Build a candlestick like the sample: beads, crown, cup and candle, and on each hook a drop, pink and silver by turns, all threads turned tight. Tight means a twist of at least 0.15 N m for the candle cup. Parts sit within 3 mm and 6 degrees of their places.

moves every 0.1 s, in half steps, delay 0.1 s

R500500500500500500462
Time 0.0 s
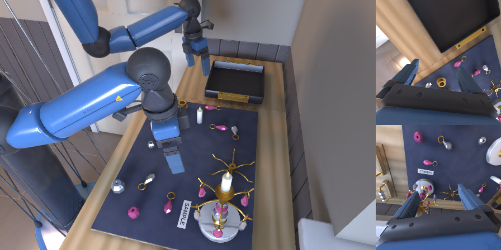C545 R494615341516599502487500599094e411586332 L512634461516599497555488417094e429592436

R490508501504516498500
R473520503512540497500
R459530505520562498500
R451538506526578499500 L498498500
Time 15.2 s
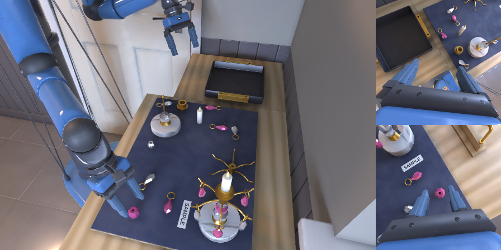C545 R465650325537590476444500417048e395593404 L499620473531586461422500438094e407593513

hold
R499502502
R500516500
R501532498
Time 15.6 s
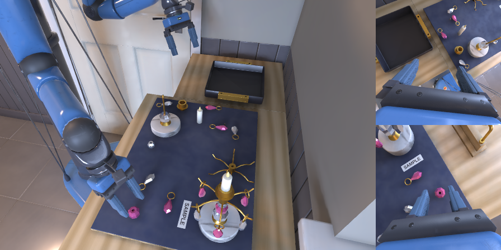C545 R465651326536590475444500417048e395593404 L499620473531586461422500438094e407593513

R501538498500498500500
R501536498
R500528500
R500520500
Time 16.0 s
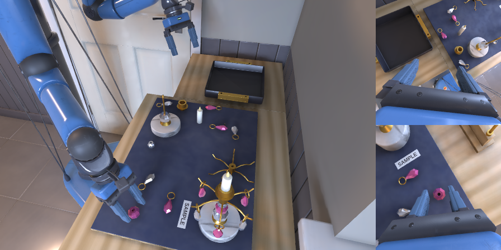C545 R465659325537590476445500416048e396593403 L499620473531586461422500438094e407593513

R500510500
R500502500
hold
R499500502500500500460
R499500502500500500460
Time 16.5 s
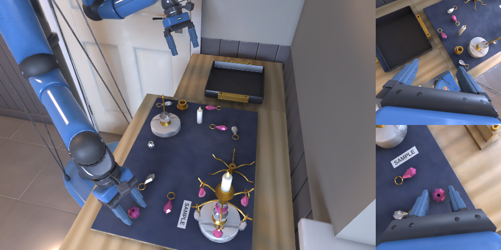C545 R465661326537590476445500416048e396593402 L499620473531586461422500438094e407593513

R500500500500500500460
R500500500500500500460
R500498500500500500470
hold
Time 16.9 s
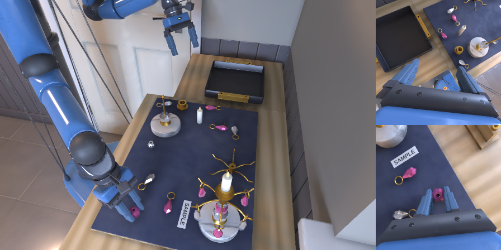C545 R465661326537590476445500416029e396593402 L499620473531586461422500438094e407593513

R500486500
R500462500
R501448521499492502500
R506446557501480504500
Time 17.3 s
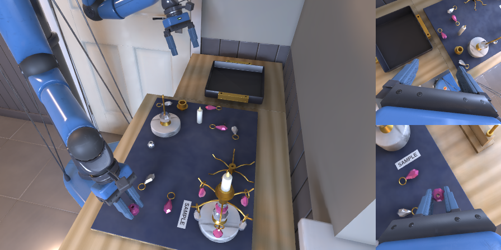C545 R465654327537590476447499415029e395593404 L499620473531586461422500438094e407593513

R508450587503470505500
R509456600503466505500
R510460604503464505500
R512462604503462503500
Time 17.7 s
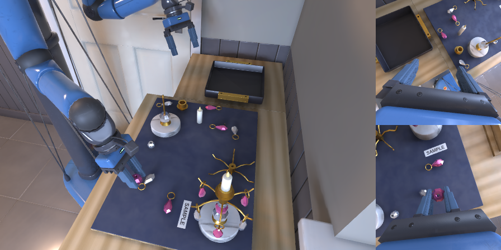C545 R467644348537592486469498405029e388593411 L499620473531586461422500438094e407593513

R513464602503462503500
R511464602502462501500
R510462604502462501500
R512460606502462499500
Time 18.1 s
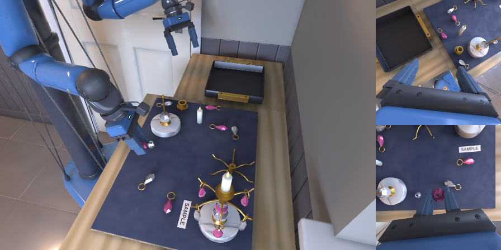C545 R470636370538592498496499400029e380592414 L499620473531586461422500438094e407593513

R512460606503462497500
R512462604503462497500
R510462604503462497500
R511462602503462495500
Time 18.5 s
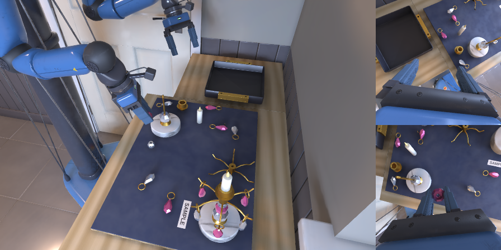C545 R472627393539592509524500403029e375591412 L499620473531586461422500438094e407593513

R510466589503468495500
R509474570503476497500
R507484543501484496500
R504492518
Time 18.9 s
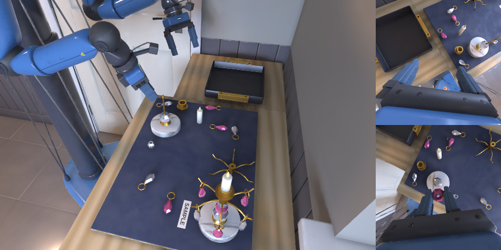C545 R473622408539590518542499409029e374591408 L499620473531586461422500438094e407593513

hold
R500500500
hold
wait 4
R517500506
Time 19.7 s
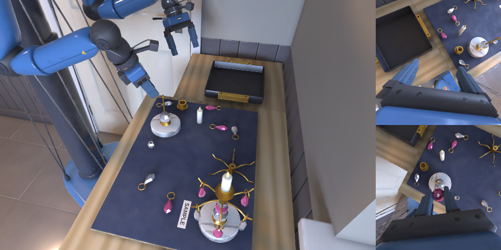C545 R473621408540590518543499410029e374591408 L499620473531586461422500438094e407593513

R534500513
R539502516
R533506515
R518512509
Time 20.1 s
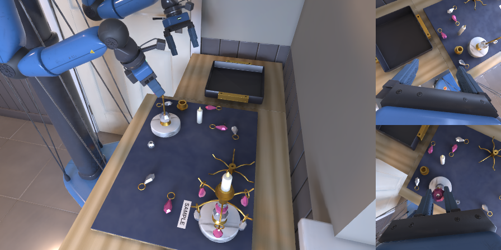C545 R480622411540590518543499410029e381592406 L499620473531586461422500438094e407593513

R505516503
R498524499
R498534499
R500554500
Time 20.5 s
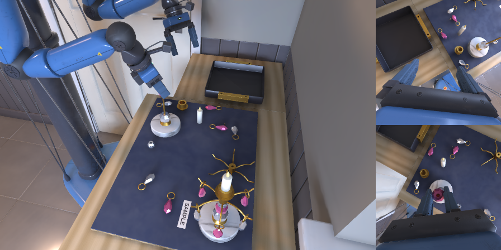C545 R481626412540590518543499410029e380592406 L499620473531586461422500438094e407593513

R500562500
R500564500
R500556500
R498540499
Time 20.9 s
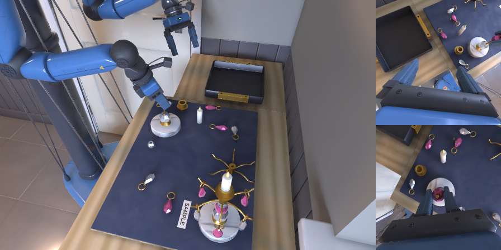C545 R482640412539590518543500410029e379592406 L500620473531587461422500438094e407593513

R498526499500500500519
R500512500
hold
R500500500
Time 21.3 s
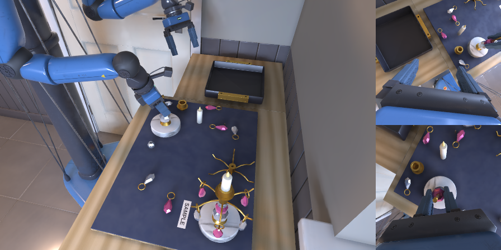C545 R481645412539590518543500410029e379592406 L499620473531586461422500438094e407593513

hold
hold
hold
hold
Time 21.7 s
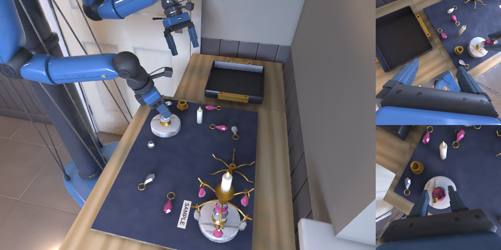C545 R481645412539590518543500410048e378592406 L499620473531586461422500438094e407593513

R493476496
R482454489502502501500
R474448475503508505500
R468456455504518509494
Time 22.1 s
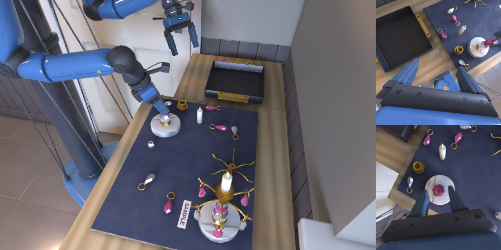C545 R478637409539590518540501408048e376592407 L499620473531586461422500438094e407593513

R471488428500530506500
R478524411496540501500
R481552414494546498500
R483566429495550497500
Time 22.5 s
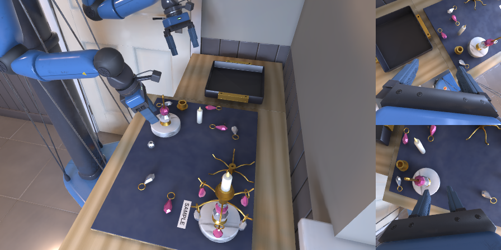C545 R473640392540591507514501401042e373591412 L499620473531586461422500438094e407593513

R488562458497542495500
R494550482500530494500
R497528495499518496500
R498510499
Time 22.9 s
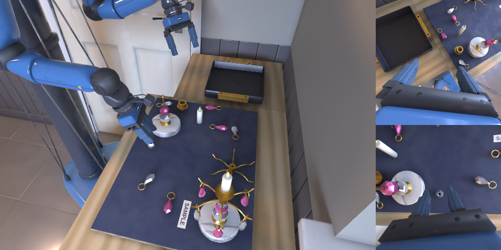C545 R471650386544590497491501400042e370590413 L499620473531586461422500438094e407593513

hold
hold
R500516500500498500500
R500534500499496502500
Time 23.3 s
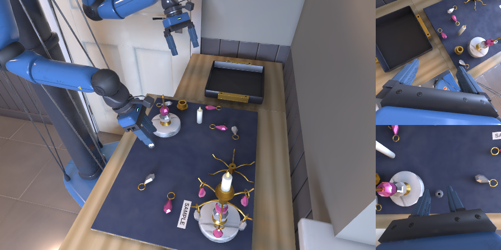C545 R471652386544590496490500401042e370590413 L499620473531586461422500438094e407593513

R499538502
R501534502500498500500
R499528502
R498520499500498500460
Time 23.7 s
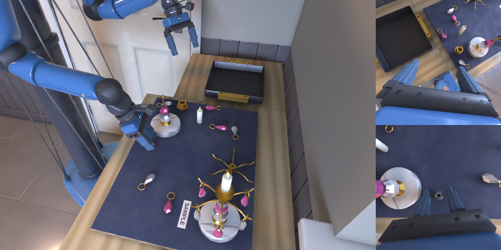C545 R471660387543590496491500400042e371590412 L499620473531586461422500438094e407593513

R500510500500500500460
R500504500500500500460
hold
R500498500500500500462
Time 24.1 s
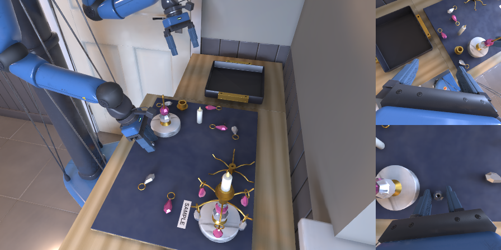C545 R471661387543590497492500400024e371590412 L499620473531586461422500438094e407593513

hold
R500496500
R500476500
R501450504500498500500
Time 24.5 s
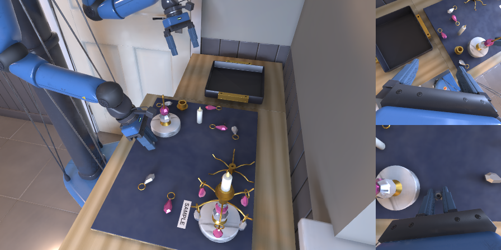C545 R471659387543590497492500400022e371590412 L499620473531586461422500438094e407593513

R503428521499486502500
R506416541499472502500
R511412554499464502500
R511414561501460502500
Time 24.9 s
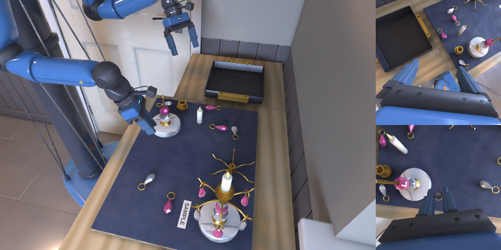C545 R472642394542590503509499400022e370590411 L499620473531586461422500438094e407593513

R511414563502458501500
R512416559502458499500
R510432548502466499500
R507452535502476499500
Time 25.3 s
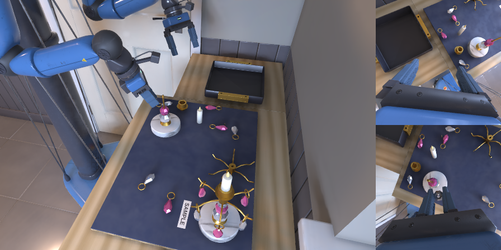C545 R474626406540590515535500406022e373591408 L499620473531586461422500438094e407593513

R504476518501488498500
R500492506
hold
hold
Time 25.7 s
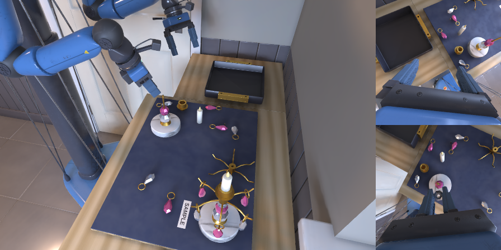C545 R475621409540590518542500409022e376591407 L499620473531586461422500438094e407593513

R517502506
R533504515
R535506515
R526508511
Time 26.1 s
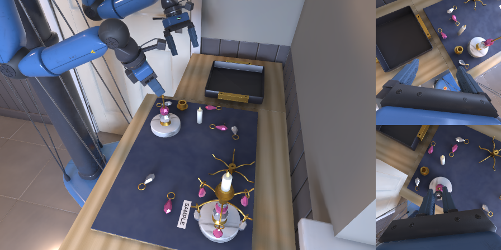C545 R480622411539590518542500409022e381592406 L499620473531586461422500438094e407593513

R515514506
R503518503
R498526499
R498540499
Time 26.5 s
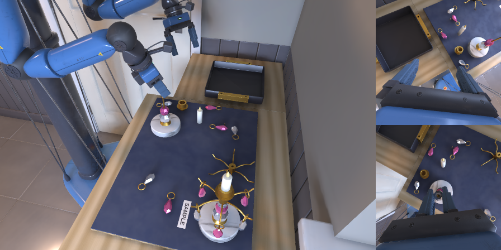C545 R482626412540590518542500409022e381592406 L499620473531586461422500438094e407593513

R502552501
R500552500
R500540500
R498526499500500500520
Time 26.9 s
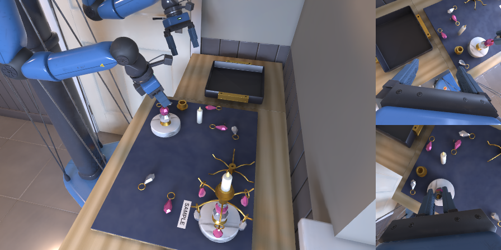C545 R482636412539590518542500409022e379592406 L500620473531587461422500438094e407593513

R498512499
R500502500
hold
hold
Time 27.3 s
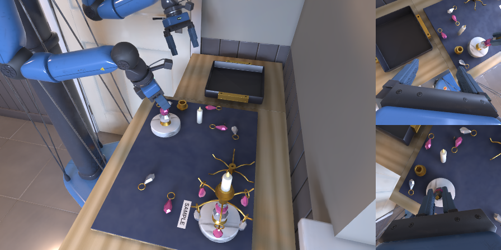C545 R482638412539590518542500409033e379592406 L499620473531586461422500438094e407593513

hold
hold
hold
hold
R491476496
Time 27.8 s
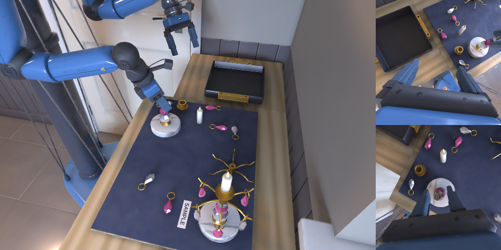C545 R482638412539590518542500409042e379592406 L499620473531586461422500438094e407593513

R486452492501500498500
R493440496501498488500
R509440504500494475494
R533454507499492465500
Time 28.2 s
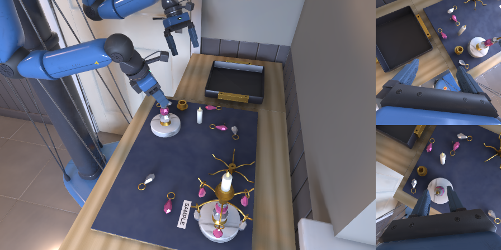C545 R481628411545587519543497410042e375591407 L499620473531586461422500438094e407593513

R553476503497492462500
R568502478491492477500
R577524450487494495500
R581534436486496505500
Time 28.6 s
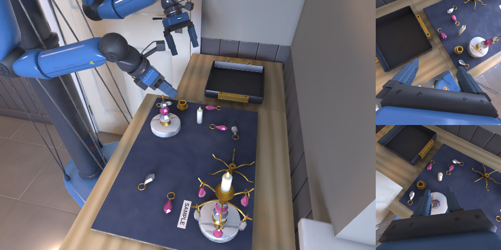C545 R493624409561577519547484413036e381592407 L499620473531586461422500438094e407593513

R578536431489498510500
R574536430494502509500
R568536429497506510500
R564536428503512511500
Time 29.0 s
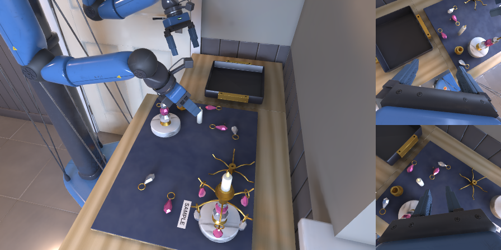C545 R508632396556581515549481415036e397593404 L500620473531586461422500438094e407593513

R562536427508516510500
R563538425510516511500
R565538426510516511500
R565536426510516511500
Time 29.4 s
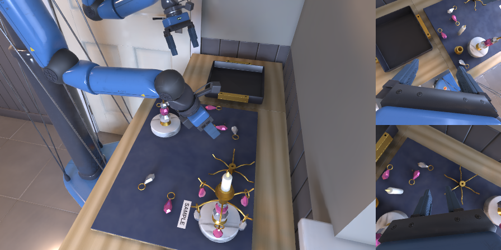C545 R524641378550585514540491409036e422588395 L499620473531586461422500438094e407593513

R559536431510516511500
R546528444506514508500
R531520461503510505500
R516510479501506502500
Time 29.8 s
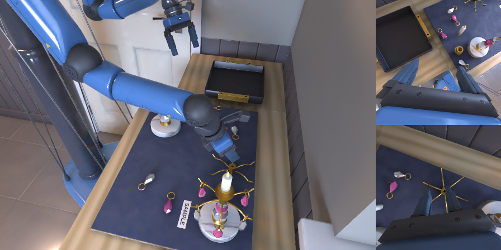C545 R536648364545588514531499405036e438580386 L500620473531587461422500438094e407593513

hold
hold
hold
hold
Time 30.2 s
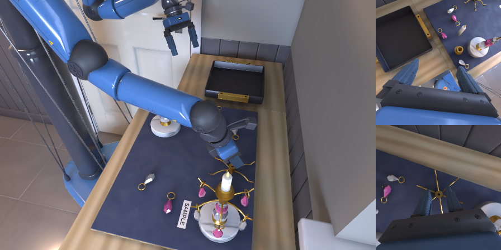C545 R537649362545588514529500404036e439579385 L499620473531586461422500438094e407593513

R499516502
R501532504
R501538504
R499534502
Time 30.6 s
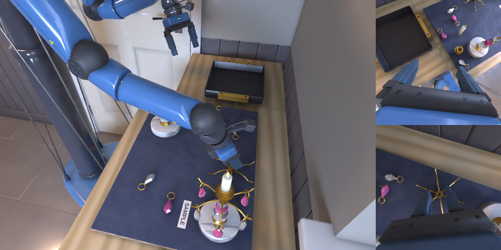C545 R537654363545588514529500404036e441578385 L499620473531586461422500438094e407593513

R499526502
R498520501499500502464
R498510499
hold
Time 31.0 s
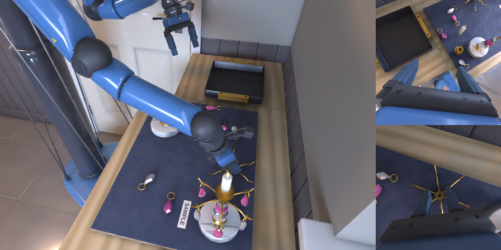C545 R537659363544589514529500404036e443576384 L499620473531586461422500438094e407593513

hold
hold
hold
R500496500
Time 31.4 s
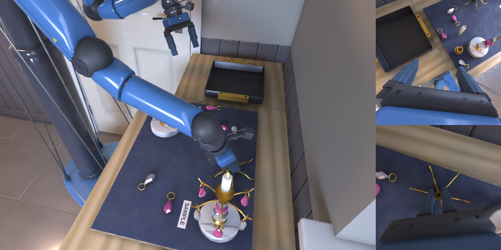C545 R537659363544589514529500404020e443576384 L499620473531586461422500438094e407593513

R499472502
R497448505500494500500
R477446517502474509500
R458454526506454516500
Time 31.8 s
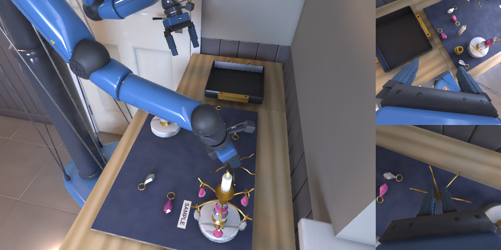C545 R535651365541590517537501407020e440578385 L499620473531586461422500438094e407593513

R450460534510442517500
R444464539512440516500
R436460545515448514500
R428454554513460514500
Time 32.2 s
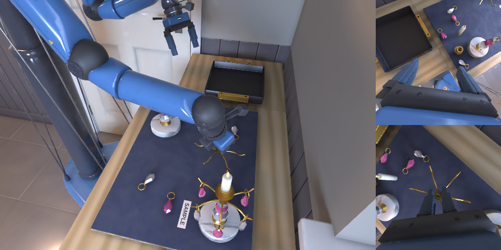C545 R525644372521591535568512427020e440578384 L499620473531586461422500438094e407593513

R427454557503488511500
R429456558496514507500
R429454560490530506500
R429452560488540505500
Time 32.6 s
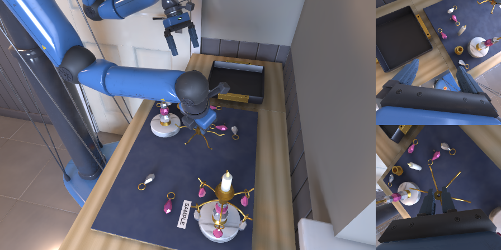C545 R508633385515593534566516427020e424587393 L499620473531586461422500438094e407593513

R426454561490540499500
R422458560491532494500
R419464557495518486500
R416468554498502477500
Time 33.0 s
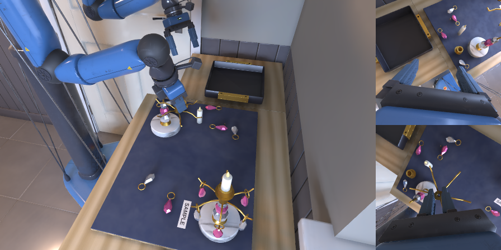C545 R491623398527594523548508413020e401593403 L500620473531586461422500438094e407593513

R424476544500492475500
R442484530501490480500
R469492517501492488500
R490498506
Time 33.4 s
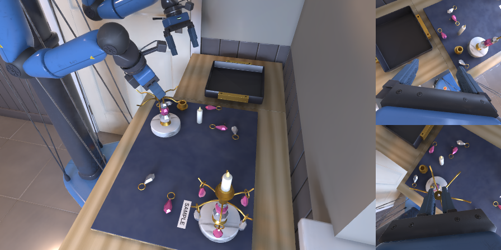C545 R478619405539589525554500416020e381592408 L499620473531586461422500438094e407593513

hold
R502500501500500500500
hold
hold
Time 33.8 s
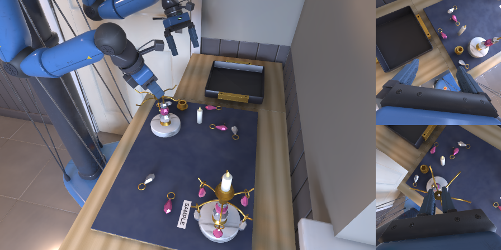C545 R478619405539588525554500416020e381592408 L500620473531587461422500438094e407593513

hold
hold
R498498499
hold
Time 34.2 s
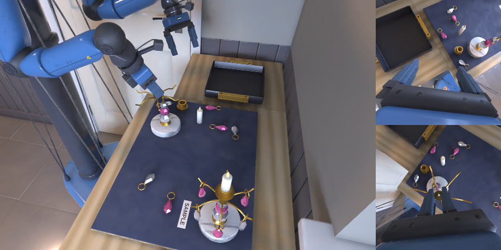C545 R478619405539588525554500416020e381592408 L499620473531586461422500438094e407593513

hold
hold
R508500519500510500500
R518502534500518500500
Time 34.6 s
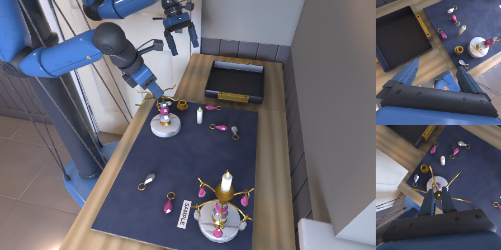C545 R478619407540588524551500414020e381592408 L499620473531586461422500438094e407593513

R520506534500518500500
R516510527500516500500
R509514515
R501518504
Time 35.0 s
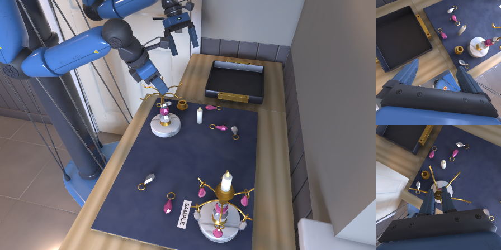C545 R482622412542589519542500409020e381592406 L499620473531586461422500438094e407593513

R498528499
R498538501
R499534502
R499526502500500500516
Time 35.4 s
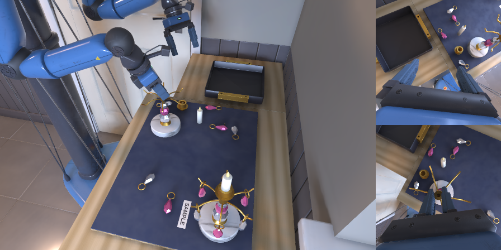C545 R482629412542589519542500409020e379592406 L499620473531586461422500438094e407593513

R499514502
hold
hold
hold
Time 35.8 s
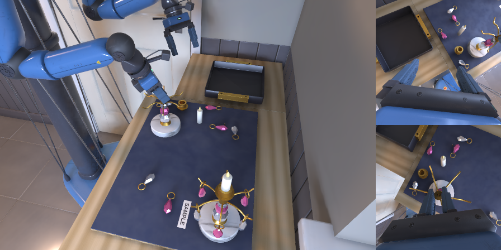C545 R482630413542588519542500409032e378592406 L499620473531586461422500438094e407593513

hold
hold
hold
hold
